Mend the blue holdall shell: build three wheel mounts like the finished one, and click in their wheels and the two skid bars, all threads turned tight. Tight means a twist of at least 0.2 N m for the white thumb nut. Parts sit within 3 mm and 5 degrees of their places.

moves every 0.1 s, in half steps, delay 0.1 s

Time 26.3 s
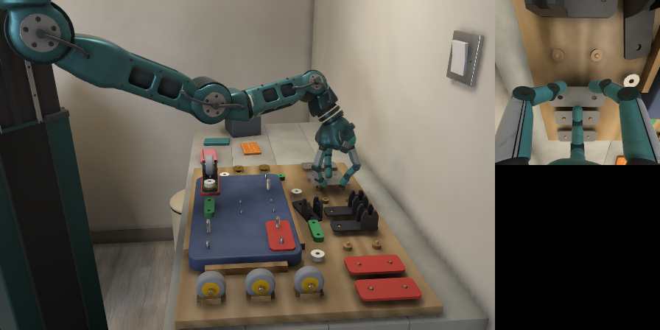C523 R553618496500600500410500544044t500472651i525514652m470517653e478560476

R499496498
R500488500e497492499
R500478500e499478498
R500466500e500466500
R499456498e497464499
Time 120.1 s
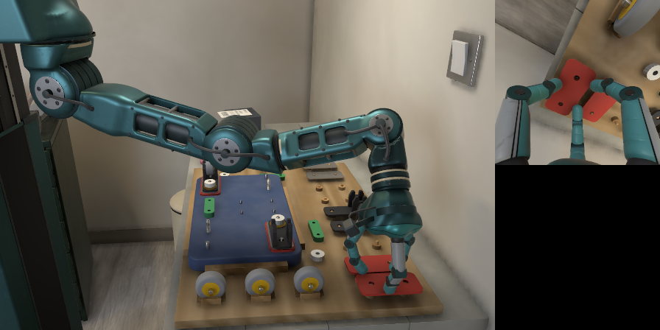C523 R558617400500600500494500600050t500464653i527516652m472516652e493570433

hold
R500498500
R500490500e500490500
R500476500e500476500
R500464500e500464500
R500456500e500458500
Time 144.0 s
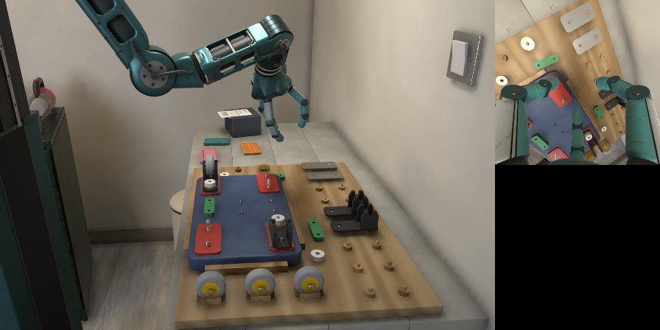C523 R522584501526596505552490415066t500459652i536521652m464521652e454541465

R531478545501586536500
R575476550501590515500
R599474549502592504500
R606470541501592497500
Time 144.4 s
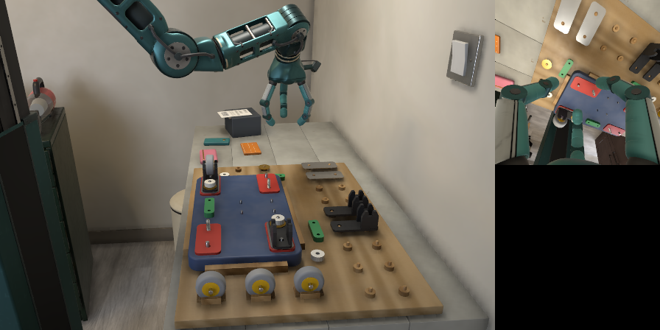C523 R526580511499600499494499400066t500459652i536521652m464521652e465533471

R602464529500592496500
R596456521500588496500
R576464514500574496500
R557476508500556496500
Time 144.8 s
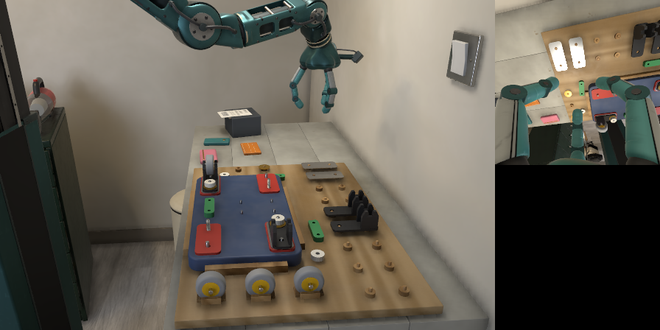C523 R547573518498600500435499424066t500459652i536521652m464521652e475519479

R530498502498532496500
R513508500
R502512499499502498500
hold
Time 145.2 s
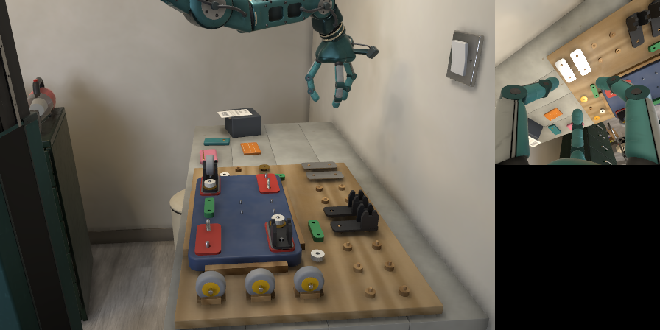C523 R555571519499600500417499444066t500459652i536521652m464521652e480512482

hold
hold
R500502500
R500510500e500510500
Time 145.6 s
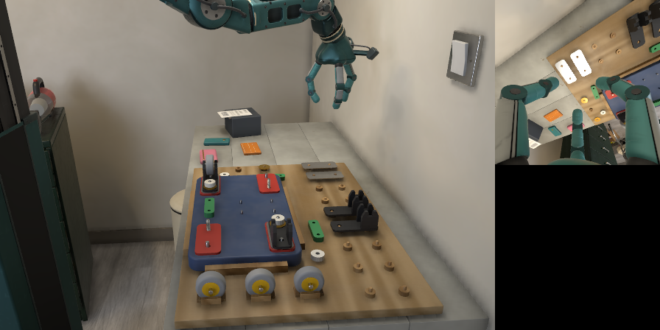C523 R555572519500600500417500444066t500459652i536521652m464521652e480512482

R500524500e500524500
R499536498e500538500
R500546500e500542500
R502552499e500542500
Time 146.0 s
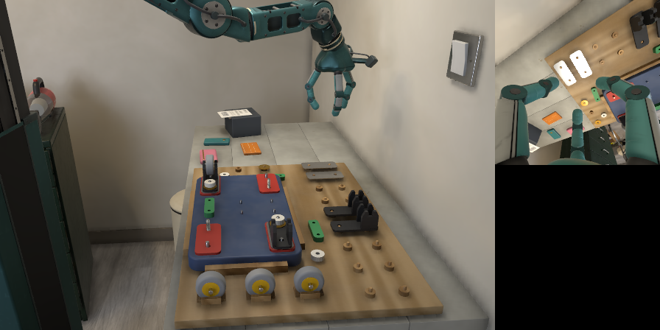C523 R554578519500600500417500444066t500459652i536521652m464521652e480516482

R500550500e501542502
R500544500e500542500
R500540500e500542500
R500540500e500542500
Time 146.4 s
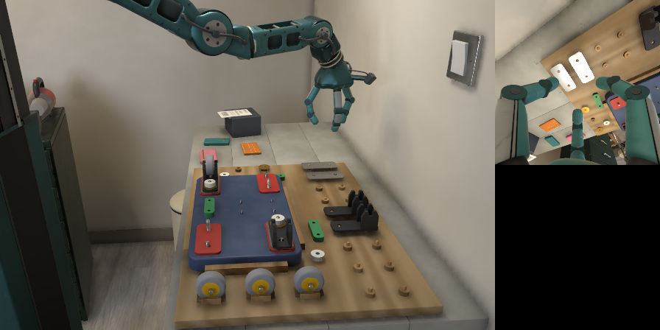C523 R555588519500600500417500444066t500459652i536521652m464521652e480525482

R500542500e500542500
R500544500e500542500
R500540500e500542500
R500538500e500542500
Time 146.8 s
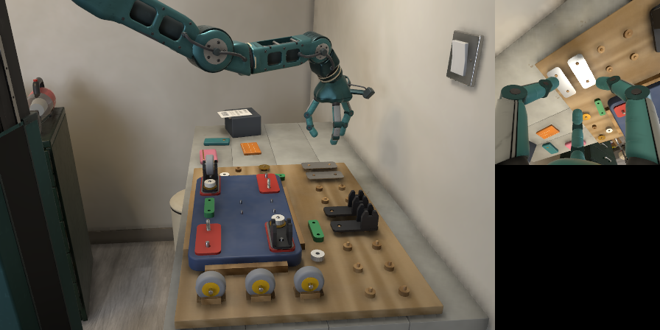C523 R555597519500600500417500444066t500459652i536521652m464521652e480534482

R499540498e500542500
R499540498e500542500
R500542500e500542500
R500542500e500542500
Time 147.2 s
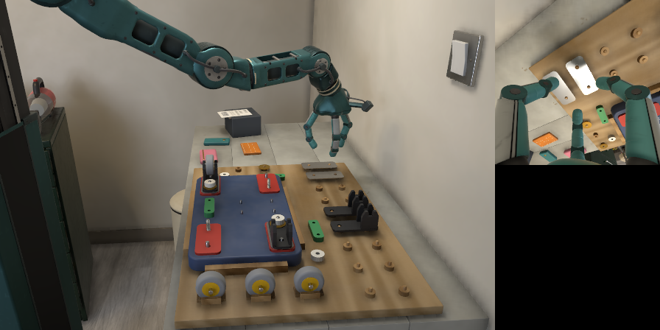C523 R555605519500600500417500444066t500459652i536521652m464521652e480543482

R500540500e500540500
R500536500e500540500
R500526500e500542500
R500514500e500526500
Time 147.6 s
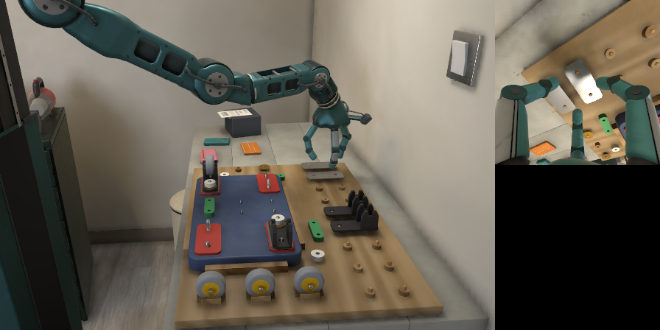C523 R555613519500600500417500444066t500459652i536521652m464521652e480551482

hold
hold
hold
hold
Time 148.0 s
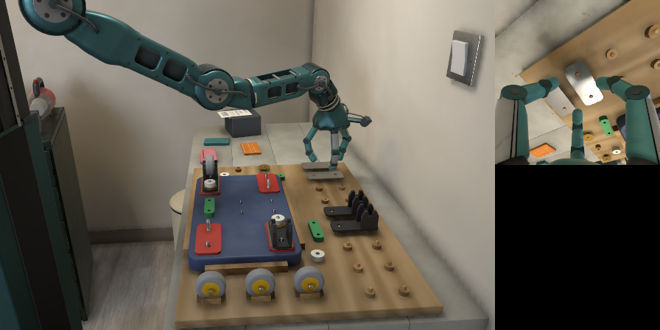C523 R555614519500600500417500444066t500459652i536521652m464521652e480555482

R500502500
R500510500t500502500i497498500m503498500
R498518501t500509498i488493497m512493497
R498524501t500502500i497498500m503498500
R497530499i502501501m498501501
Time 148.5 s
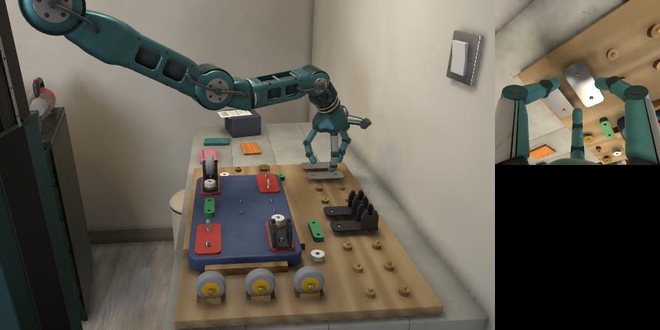C523 R555616519500600500417500444058t500462652i532518652m468519652e480554482

R500526500
R502518499
Ri501501500
R500502500
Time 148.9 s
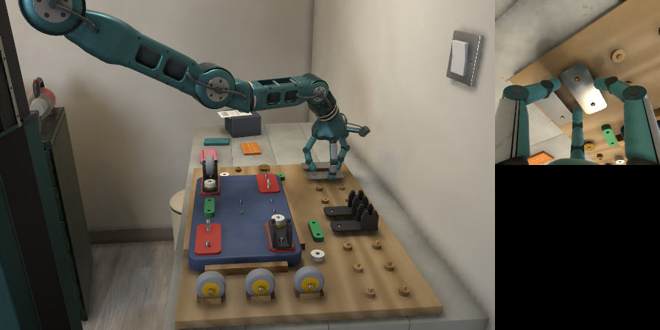C523 R554621519500600500417500444061t500461652i533519653m467519653e480554483

hold
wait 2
Rt500502501i497498500m503498500
Rt500508501i492496500m508495500
Rt500512500i489494500m511494500
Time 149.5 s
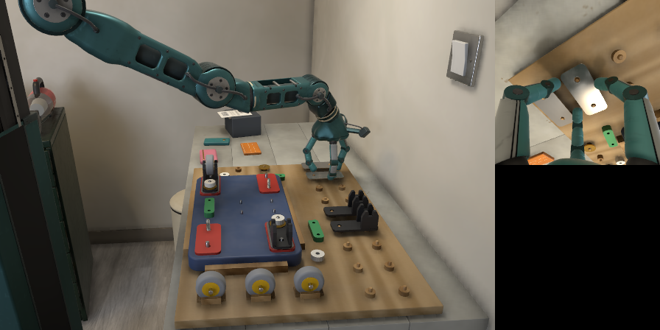C523 R554621519500600500417500444058t500462653i532519653m468519653e480554483

Ri492495500
Rt500505499i493496498m506496498
Rt500504498i491495496m507496496
hold
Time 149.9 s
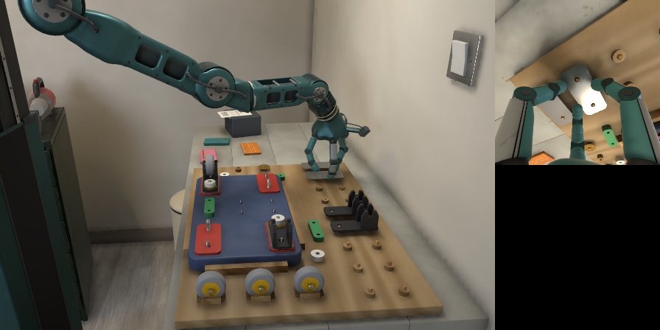C523 R554621519500600500417500444045t500471653i529517654m474515653e480554483

hold
R499502498
Rm506496498
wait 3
R500500500
R500498500
R500494500
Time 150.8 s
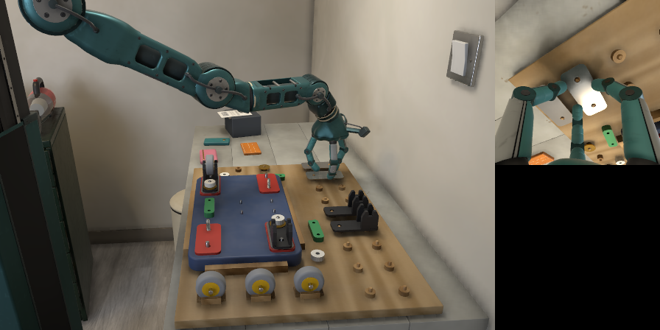C523 R554621519500600500417500444044t500472652i529517653m474515652e480554483

R500488500
R500486500
R500484500
hold
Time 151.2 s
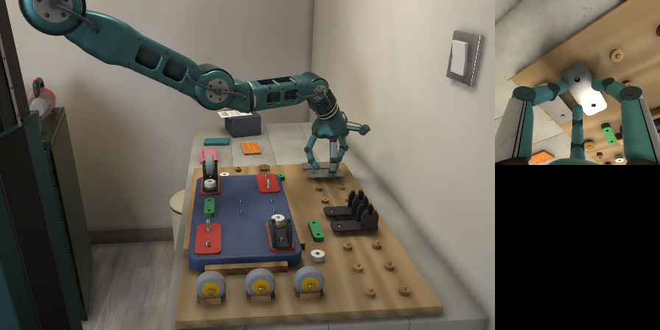C523 R554619519500600500417500444044t500472652i529517653m474515652e480555482

hold
hold
R500494500
R500486500e503486501
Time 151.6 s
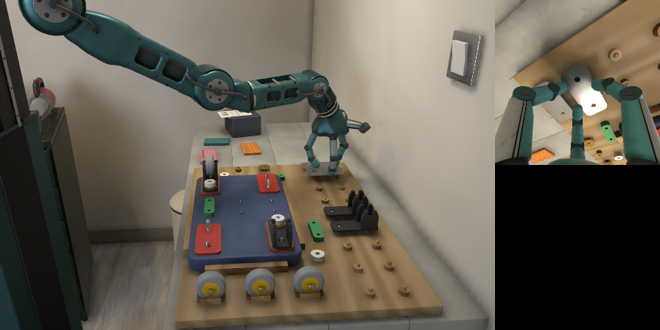C523 R554618519500600500417500444044t500472652i529517653m474515652e479555482

R500472500e503470501
R500458500e503456501
R499448498e500454500
R499442498e500454500
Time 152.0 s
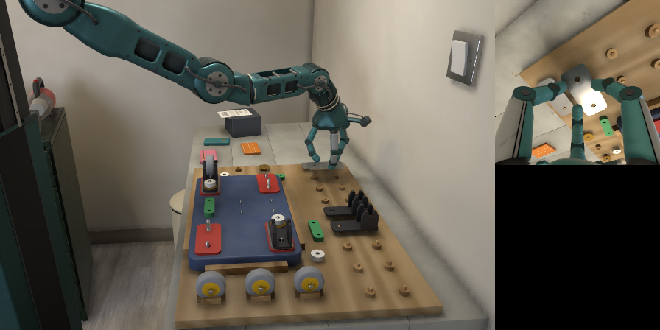C523 R555613519500600500417500444044t500472652i529517653m474515652e480550482

R500446500e500454500
R500450500e501454502
R500454500e501454502
R500454500e500454500
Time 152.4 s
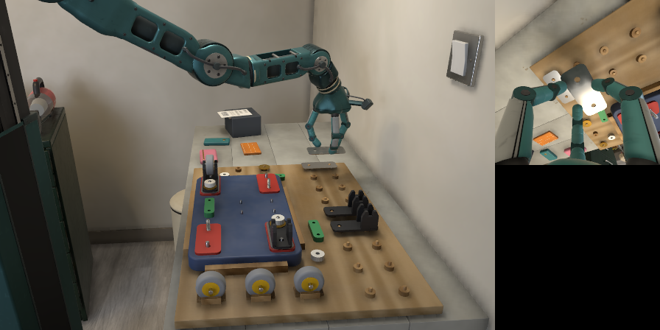C523 R554602519500600500417500444044t500472652i529517653m474515652e479540482

R500456500e500454500
R500458500e500454500
R500456500e500454500
R500458500e500454500
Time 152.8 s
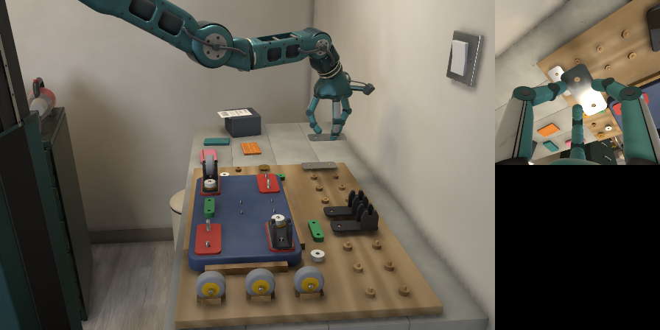C523 R554592519500600500417500444044t500472652i529517653m474515652e479530482

R500466500e501454502
R500480500e501468502
hold
hold
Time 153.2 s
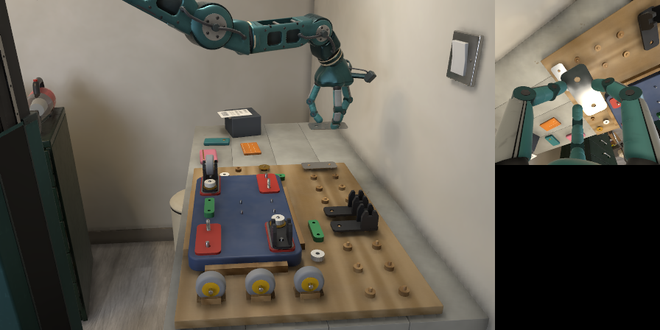C523 R555585519500600500417500444044t500472652i529517653m474515652e480522483

hold
hold
hold
R492502498500494500500
